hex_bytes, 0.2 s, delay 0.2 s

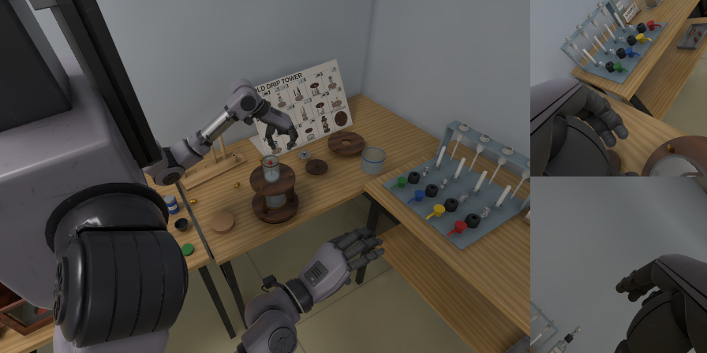R 133 586 353, 80 49 34, 35 -84 41, 96, tips 15 -12 123, 26 105 124, 5 106 125, -16 106 122, -40 102 103. L -8 653 834, -2 100 -2, -100 -2 -2, 36, tips 15 -21 124, 23 -72 125, 5 -73 125, -11 -40 65, -27 -38 58. Base. Camera 925, -7 69 72, 100 10 0

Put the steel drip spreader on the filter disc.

8008008008008008000008008008008008008008008008008008008008008008008057FD7FF7FE8137E79DD800800800800800800800800800800800800800800800800800800
